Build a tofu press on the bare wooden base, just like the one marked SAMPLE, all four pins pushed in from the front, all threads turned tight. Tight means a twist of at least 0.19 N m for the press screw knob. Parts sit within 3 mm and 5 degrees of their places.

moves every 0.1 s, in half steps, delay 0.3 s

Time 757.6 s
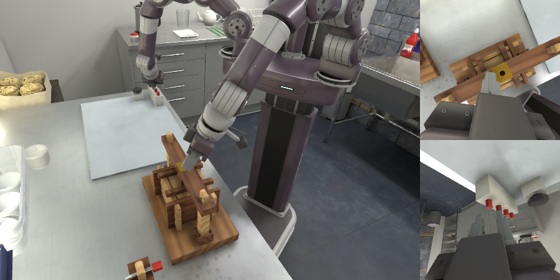C535 R442647559507578562401501510028e459536520 L488620382459591508519500598000e552522409

R502518499
R503508501
hold
R503500501
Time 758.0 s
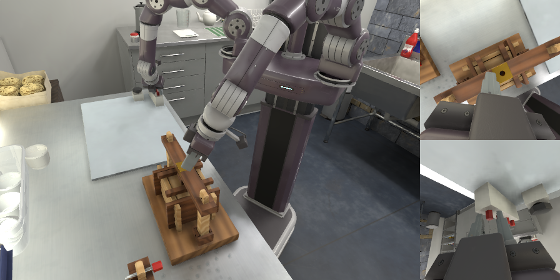C535 R442653559506578562400500510028e458541520 L488620382459591508519500598000e552522409

R503500501500500500472
hold
hold
hold
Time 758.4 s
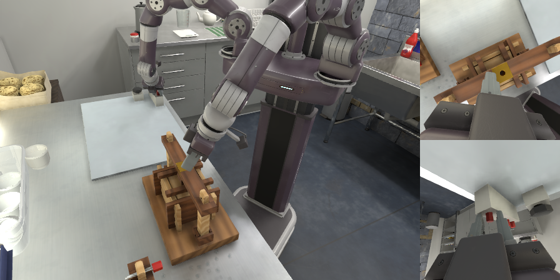C535 R442654559506578562400500510026e458542520 L488620382459591508519500598000e552522409

hold
hold
hold
Re512506500 Le500498500
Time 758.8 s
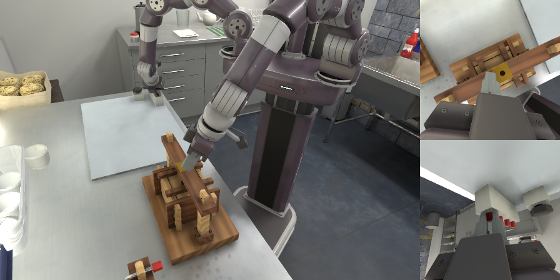C535 R442654559506578562400500510013e458542520 L488620382459591508519500598000e552522409

Re522510498 Le499498498
hold
hold
hold
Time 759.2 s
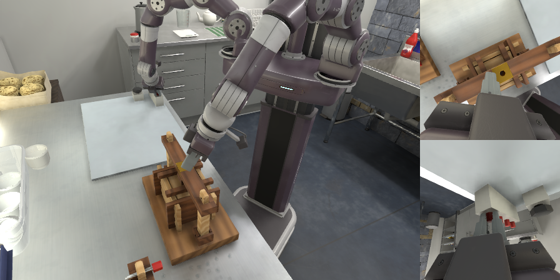C535 R442654559506578562400500510013e460542520 L488620382459591508520500598000e552522409

hold
R503488501
R503474501
R503456501
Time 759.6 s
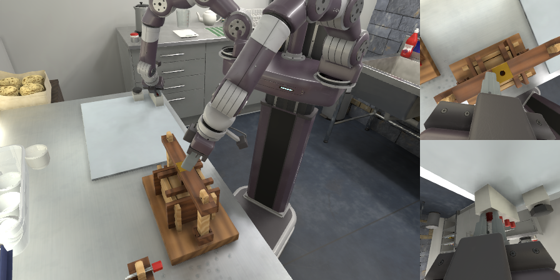C535 R442654559506578562400500510013e461543520 L488620382459591508520500598000e552521409

R503446501
R503442501
R504444495496502500500
R505456466478506507500
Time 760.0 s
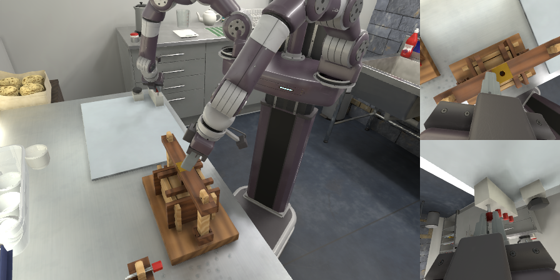C535 R442646559506578562400500510013e463535519 L488620382459591508520500598000e552521409

R508472434461510513500
R508486415453514515500
R507494409448516516500
R505502402448516518500
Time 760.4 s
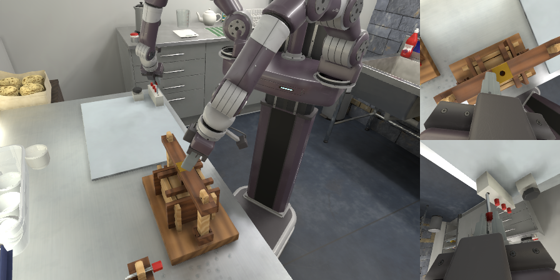C535 R443637552504587549401497513013e468522519 L488620382459591508520500598000e552521409

R505506398450518522500
R504510394458520524500
R504512389466520526500
R505512386476520526500
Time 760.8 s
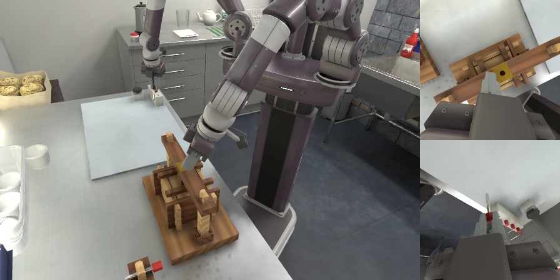C535 R444637531496599515404492528013e470514518 L488620382459591508519500598000e552521409

R506514388482522528500
R508516389482520528500
R508514389479518527500
R506516388473516529500
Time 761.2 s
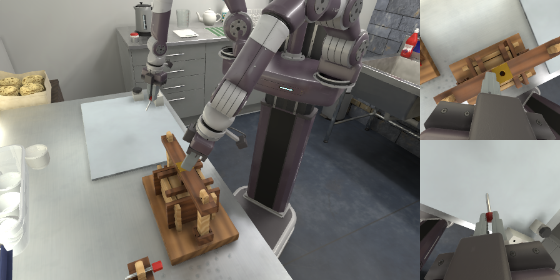C535 R443639507478598500413480545013e482518508 L488620381459591508520500598000e552521409

R506518385468514527500
R523530389467514523500
R506514381459512525500
R515514384454508521500
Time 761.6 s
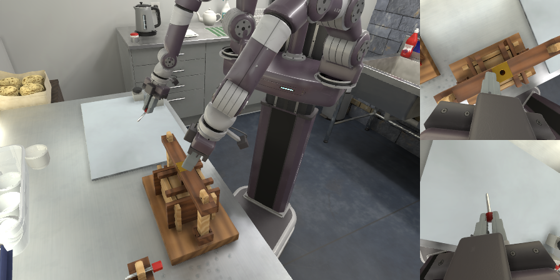C535 R445643484458590488424473560013e495527499 L488620382459591508519500598000e552521409

R527516389452506518500
R544518400457508510500
R560520411466512502500
R577522431482520497500
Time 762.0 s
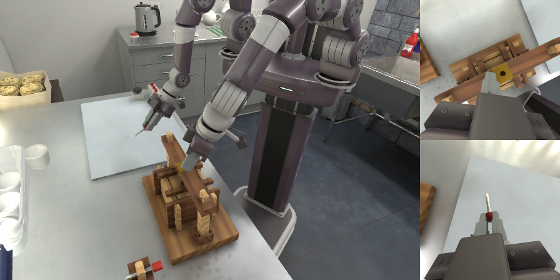C535 R447647460443575467434482573013e494536487 L488620381459591508519500598000e552521409

R592522447495524496500
R601520465501524497500
R604518478502524499500
R604520482500520500500
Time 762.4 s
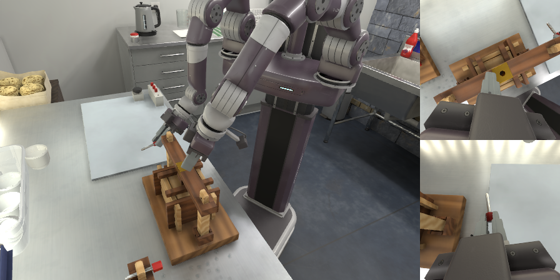C535 R462652444437570465445492583013e504543472 L488620382459591508519500598000e552521409

R604522482497514502500
R592524471490508506500e590540361 Le499504498
R575524458485502507500
R559528451485500507500
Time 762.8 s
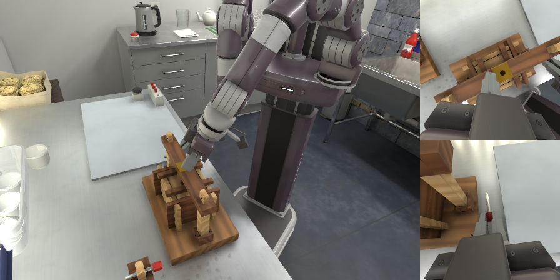C535 R484656440432569475459492591013e524547460 L488620381459591508519500598000e552521409

R534518460489498505500
R513504480494498501500
R504500495
hold
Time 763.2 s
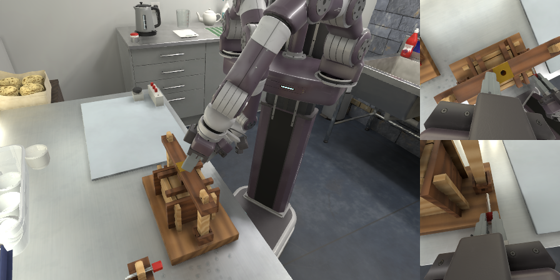C535 R496660431428563470460498592013e538555444 L488620381459591508519500598000e552522409

hold
hold
hold
R499498503
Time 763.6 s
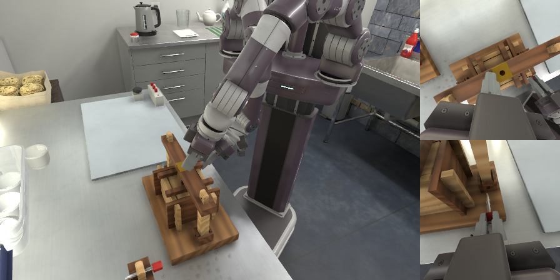C535 R496661430428563469459499591013e539555444 L488620381459591508519500598000e552522409

R498498501
R498498501
hold
hold
